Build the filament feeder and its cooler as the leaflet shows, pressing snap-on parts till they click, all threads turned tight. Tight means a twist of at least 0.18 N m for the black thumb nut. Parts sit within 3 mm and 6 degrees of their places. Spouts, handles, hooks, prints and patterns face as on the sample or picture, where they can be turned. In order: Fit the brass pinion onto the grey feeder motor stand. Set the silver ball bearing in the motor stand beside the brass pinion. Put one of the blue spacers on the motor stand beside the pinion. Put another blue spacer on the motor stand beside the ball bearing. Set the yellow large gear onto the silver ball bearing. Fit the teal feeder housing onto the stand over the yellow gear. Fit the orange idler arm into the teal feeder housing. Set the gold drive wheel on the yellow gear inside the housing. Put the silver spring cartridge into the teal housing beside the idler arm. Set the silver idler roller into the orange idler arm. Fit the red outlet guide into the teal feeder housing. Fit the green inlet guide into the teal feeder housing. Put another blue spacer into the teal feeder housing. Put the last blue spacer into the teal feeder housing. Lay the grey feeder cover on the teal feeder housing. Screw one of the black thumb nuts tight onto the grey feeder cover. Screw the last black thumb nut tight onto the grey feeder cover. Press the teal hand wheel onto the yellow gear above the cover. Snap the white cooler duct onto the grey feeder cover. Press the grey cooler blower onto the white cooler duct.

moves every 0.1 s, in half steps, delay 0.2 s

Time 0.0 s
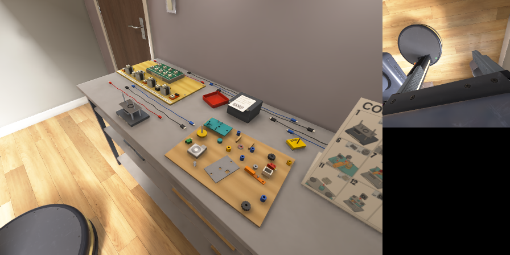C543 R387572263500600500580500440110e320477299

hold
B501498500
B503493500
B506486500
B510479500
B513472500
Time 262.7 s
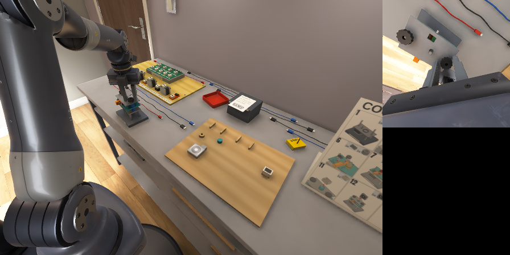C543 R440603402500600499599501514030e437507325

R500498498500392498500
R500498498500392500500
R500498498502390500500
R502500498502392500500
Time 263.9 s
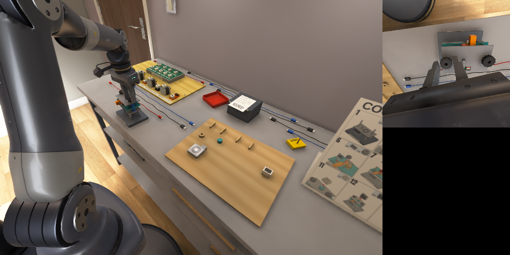C543 R439602402500600500413500550030e437507325

R500498498
R500498498500500500488
hold
hold
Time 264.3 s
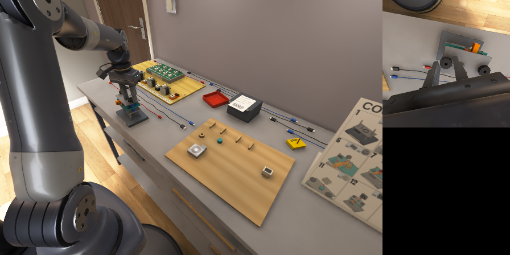C543 R439602402499600500406499533030e437507325

R500500498
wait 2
R500500498502546500500
R500500498500592500500
R500500498500608502500
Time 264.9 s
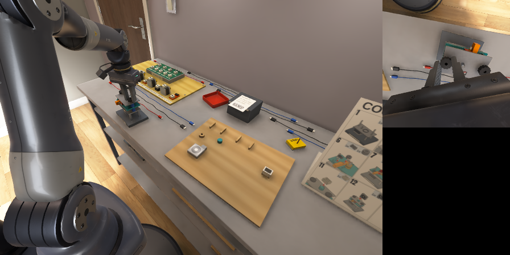C543 R439602402500600500406500533024e437507325

R500500498500608502500
R500500498500610500500
R502500498500610500500
R502500498500608500500
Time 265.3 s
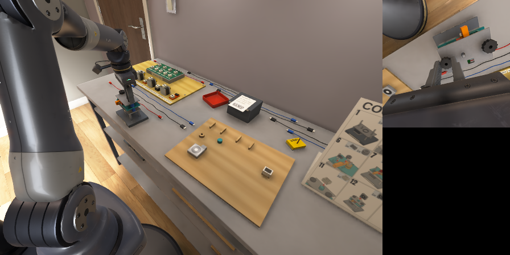C543 R439602402499600500454500589023e437507325

R502500498500610500500
R500500498500610502500
R500500498500608502500
R500500498500608502500
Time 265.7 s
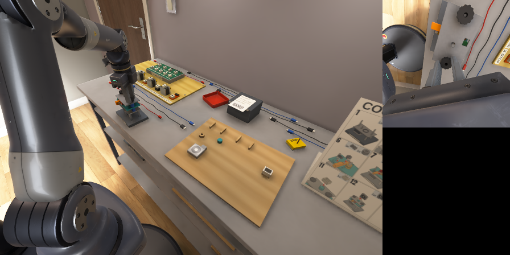C543 R439602402500600500535500594023e437507325

R500500498500608500500
R500500498500608502500
R500500498500610502500
R501500496500608502500
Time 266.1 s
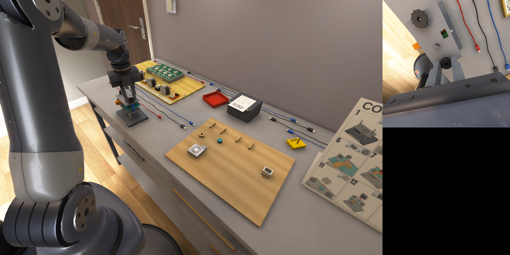C543 R439602402500600500592500539023e437507325

R501500496500608502500
R500500498500608502500
R500500498500608502500
R500500498500608502500
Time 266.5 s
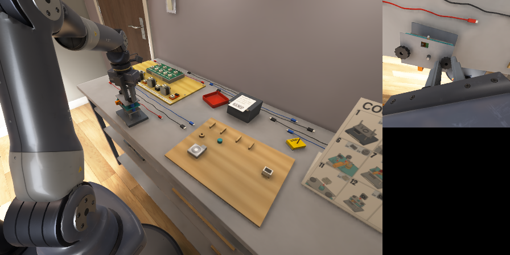C543 R439602402500600500591500458023e437507325

R500500498500610502500
R500500498500608502500
R500500498500610500500
R500500498500610500500
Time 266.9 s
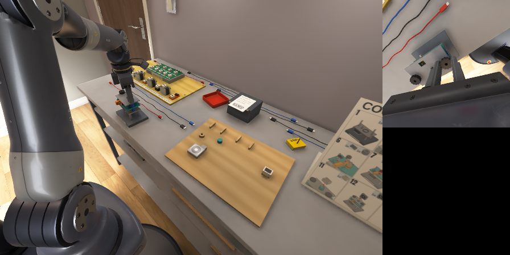C543 R440602402500600500531500405023e437507325

R500500498500608502500
R500500498500610502500
R500500498500608502500
R500500498500608500500
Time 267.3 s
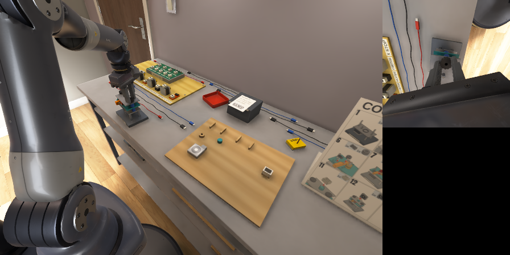C543 R440603402499600500451500413023e437507325

R500500498498602500510
R500500498500562502508
R500500498500522500500
hold
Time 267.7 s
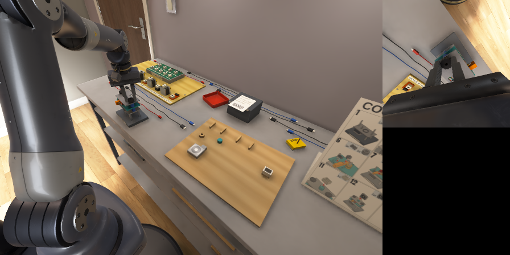C543 R439603402499600500403500475025e437507325

R500498498500492500500
R500498498500454500500
R502498498500412500500
R502498498500394500500
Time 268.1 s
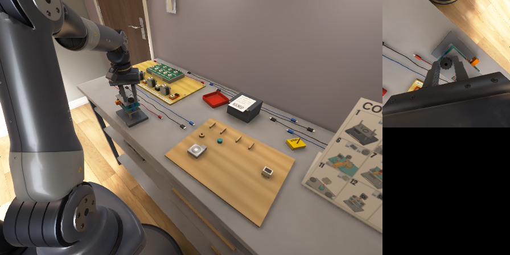C543 R439603402499600500401499483031e437507325

R500498498502392500500
R500500498502392500500
R500500498500392500500
R502498498500392500500
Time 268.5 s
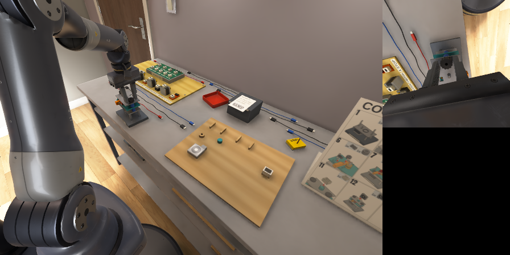C543 R439603402499600500438500421031e437507325

R500498498500390500500
R501498496500390500500
R501498496500392500500
R502498498502390500500
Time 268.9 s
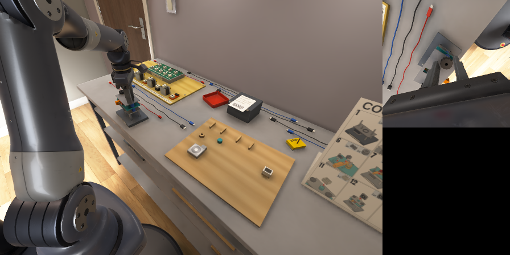C543 R439603402499600500516500401031e437507325

R502500498502392500500
R500500498500392500500
R500498498500392498500
R500498498500390498500
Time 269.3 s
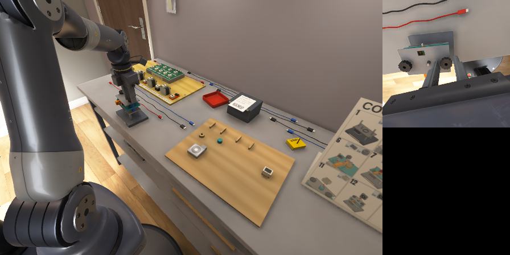C543 R440603402499600500584501445031e437507325

R500498498500392500500
R500498498500390500500
R502498498500392500500
R500498498502392500500
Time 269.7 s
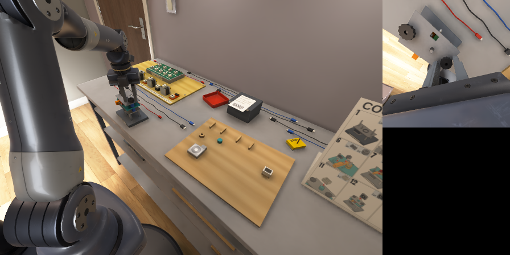C543 R439603402500600500597500525031e437507325

R500500498502392500500
R500500498500390500500
R502498498500392500500
R502498498500390500500
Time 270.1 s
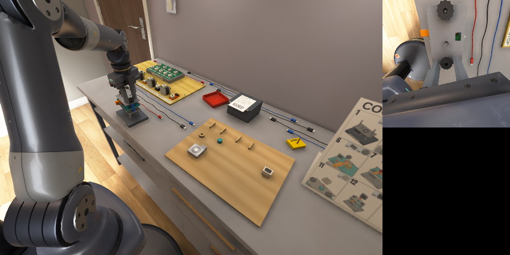C543 R439603402500600500547500588031e437507325

R501498496502392498500
R500500498502392498500
R500498498500394500500
R500498498500392500500
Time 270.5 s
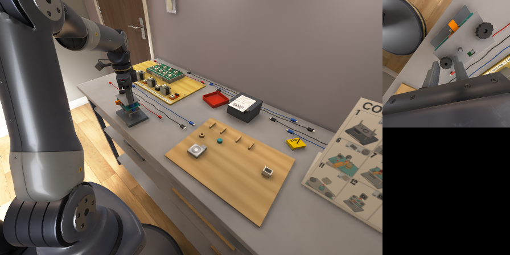C543 R440603402500600500467500594031e437507325

R500498498500400500500
R500498498500436500500
R500500498500478500500
hold
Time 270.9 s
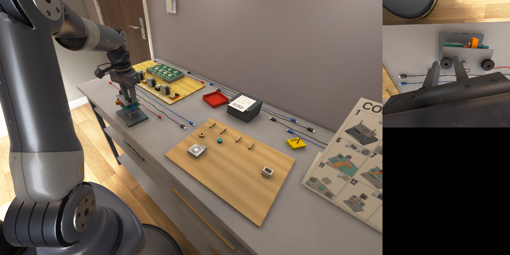C543 R439603402499600500409500542031e437507325

R502498498502500500488
R502498498
hold
hold
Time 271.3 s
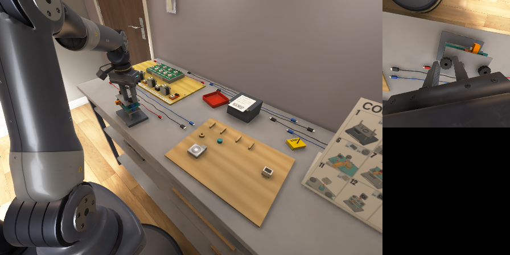C543 R439603402499600500406499533026e437507325

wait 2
R500498498500546500500
R500498498500592500500
R500498498500606502500
R500498498500608502500
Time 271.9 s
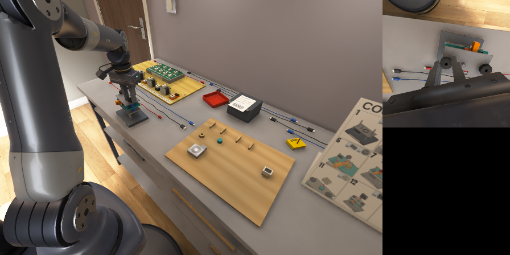C543 R439603402500600501411499546024e437507325

R500498498500610500500
R500498498500608500500
R500498498500610502500
R500498498500608502500
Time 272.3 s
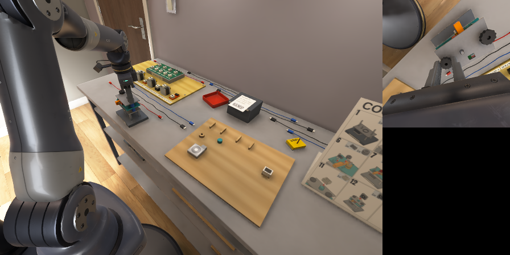C543 R440603402500600501473499596024e437507325

R500498498500608500500
R500500498500608500500
R500500498500608502500
R502498498500608502500
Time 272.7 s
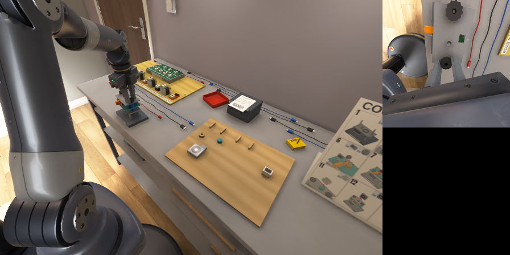C543 R439603402500600500553500585024e437507325

R501498496500608502500
R501500496500610502500
R501500496498610502500
R501500496498610502500
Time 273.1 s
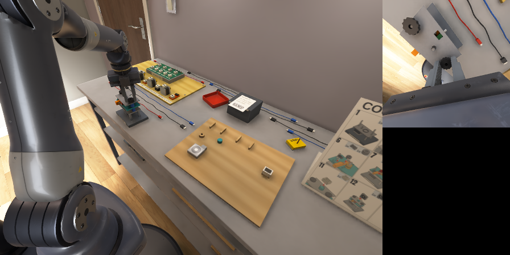C543 R439603402500600500598500519023e437507325

R500500498500610500500
R500500498500608500500
R500500498500608502500
R500500498500608502500
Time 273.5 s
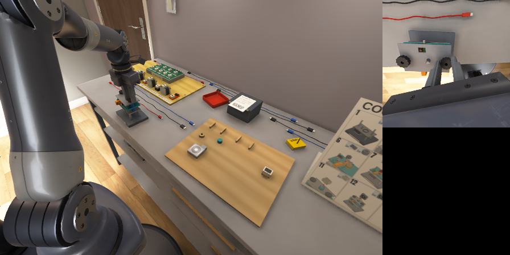C543 R439603402500600500580500440023e437507325

R500500498500608500500
R500500498500608500500
R500500498500608500500
R500500498500610500500
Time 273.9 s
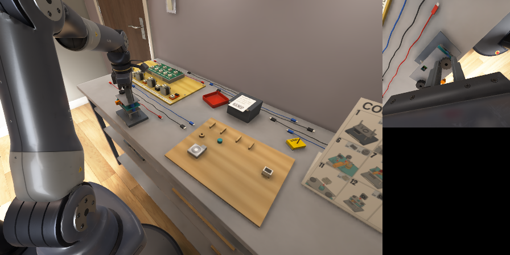C543 R440603402499600500510500400023e437507325

R500500498500608502500
R500500498500608502500
R500500498500610500500
R500500498500600500510
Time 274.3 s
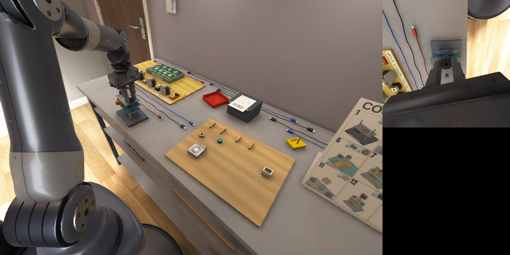C543 R440603402499600500434499425023e437507325

R500500498500562500507
R500500498500522500500
hold
R502498498500492500500
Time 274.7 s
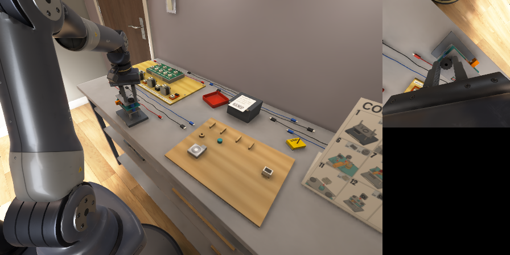C543 R439603402499600500401499484030e437507325

R502498498500454500500
R500498498500414500500
R500498498500396500500
R500498498500390500500
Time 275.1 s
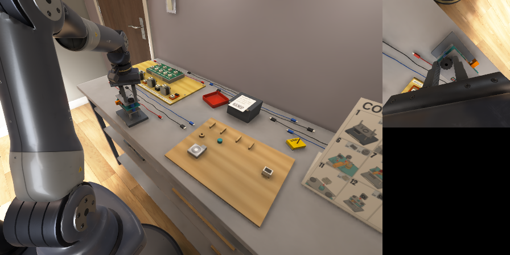C543 R440603402499600500404499470030e437507325

R500498498500392500500
R500498498502392500500
R502498498502390500500
R503498496500392500500
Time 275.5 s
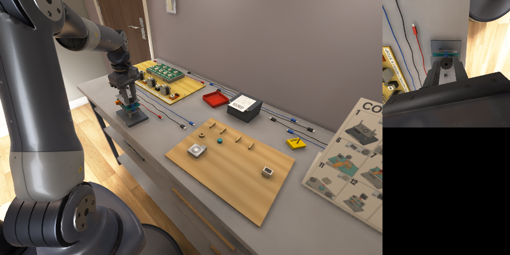C543 R439603402499600499455499411030e437507325

R500498498500392500500
R500500498500390500500
R500500498500390500500
R500498498500390500500
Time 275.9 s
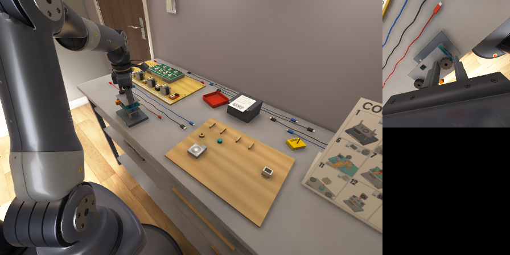C543 R439603402499600500536500407030e437507325

R500498498502392500500
R503498496502392500500
R503498496500390498500
R500498498500392498500
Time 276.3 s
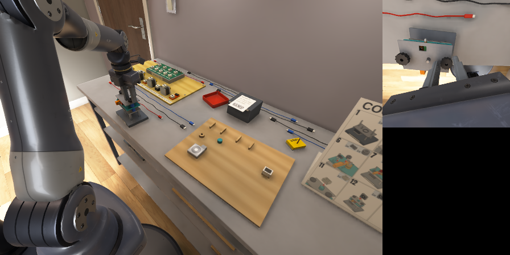C543 R439603402499600500593500463030e437507325

R500500500500390500500
R500500498500390500500
R500498498500392500500
R500498498502392500500
